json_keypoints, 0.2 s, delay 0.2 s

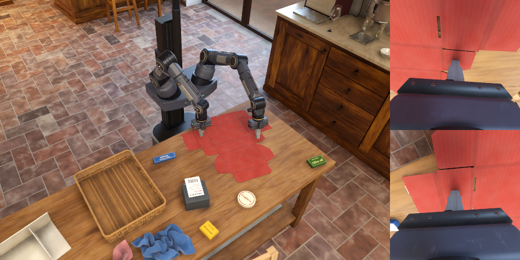R 499 -181 765, 1 0 -100, 25 97 0, 0. L 712 90 767, 25 -6 -97, 25 97 0, 0. Base. Camera 1558 -955 2112, -58 40 -71, 57 82 0
{"right": {"points": [497.7, -180.3, 884.8, 496.4, -190.4, 764.8, 501.4, -171.0, 764.8]}, "left": {"points": [682.7, 96.9, 882.9, 714.7, 99.3, 766.9, 709.6, 79.9, 766.8]}, "base": [0.0, 0.0, 0.000]}

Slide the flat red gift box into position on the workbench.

{"right": {"points": [497.0, -166.2, 876.0, 494.7, -175.9, 756.0, 498.5, -156.2, 756.0]}, "left": {"points": [664.8, 121.1, 876.0, 695.2, 125.4, 759.6, 691.4, 105.8, 759.6]}, "base": [0.0, -0.1, -0.001]}
